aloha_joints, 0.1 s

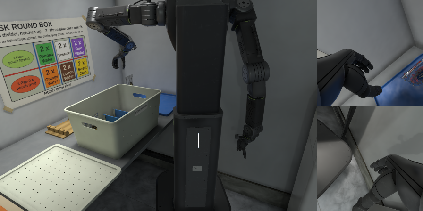R joints -42 6 5 51 -24 18 26, -40 -269 573, -21 0 -98, 98 0 -21, 81, tips 13 -10 103, 18 89 104, 3 90 105, -11 90 102, -24 88 86. L joints 91 72 -123 107 41 -70 114, 462 447 957, 0 0 -100, -50 -87 0, 40, tips 13 -13 104, 18 -66 106, 3 -66 105, -10 -66 102, -23 -68 92. Torso joints 840. Base. Camera -1023 174 1317, 91 1 -41, 0 -100 -3
[1.593, 1.259, -2.151, 1.863, 0.712, -1.224, 1.998, 0.50, 0.013, -0.013, 0.104, 0.018, -0.066, 0.106, 0.003, -0.066, 0.105, -0.010, -0.066, 0.102, -0.023, -0.068, 0.092, -0.737, 0.100, 0.089, 0.886, -0.412, 0.310, 0.455, 1.00, 0.013, -0.010, 0.103, 0.018, 0.089, 0.104, 0.003, 0.090, 0.105, -0.011, 0.090, 0.102, -0.024, 0.088, 0.086, 0.840, 0.000, 0.000, 0.000]

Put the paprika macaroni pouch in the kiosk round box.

[1.498, 0.961, -2.116, 1.578, 0.843, -1.228, 2.134, 0.49, 0.013, -0.013, 0.104, 0.018, -0.066, 0.105, 0.003, -0.066, 0.105, -0.010, -0.066, 0.102, -0.023, -0.068, 0.092, -0.735, 0.100, 0.090, 0.881, -0.412, 0.313, 0.454, 1.00, 0.013, -0.010, 0.103, 0.018, 0.089, 0.104, 0.003, 0.090, 0.105, -0.011, 0.090, 0.102, -0.024, 0.088, 0.086, 0.840, 0.000, 0.000, 0.000]
